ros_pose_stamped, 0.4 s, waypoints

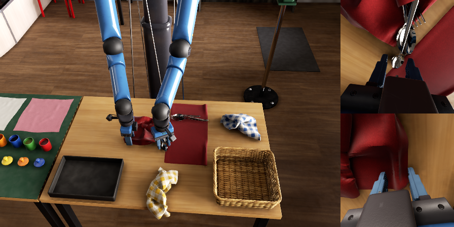R 544 -62 13, 0 0 -100, 100 0 0, 45. L 579 109 30, 0 0 -100, -47 88 0, 41. Base. Camera 1457 268 1156, -69 -9 -72, -10 99 -3
right_pose: {position: {x: 0.5441, y: -0.0625, z: 0.0134}, orientation: {x: -0.706, y: -0.708, z: 0.000, w: 0.002}}
right_gripper: {position: 0.0448}
left_pose: {position: {x: 0.5785, y: 0.1092, z: 0.0305}, orientation: {x: 0.243, y: -0.970, z: -0.002, w: 0.001}}
left_gripper: {position: 0.0406}
base: {forward: 0.0000, left: 0.0000, turn_left: 0.000}

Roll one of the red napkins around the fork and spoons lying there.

right_pose: {position: {x: 0.5381, y: -0.0631, z: 0.0094}, orientation: {x: -0.706, y: -0.708, z: -0.003, w: -0.002}}
right_gripper: {position: 0.0235}
left_pose: {position: {x: 0.5784, y: 0.1097, z: 0.0302}, orientation: {x: 0.241, y: -0.971, z: -0.002, w: 0.000}}
base: {forward: 0.0001, left: 0.0003, turn_left: 0.000}
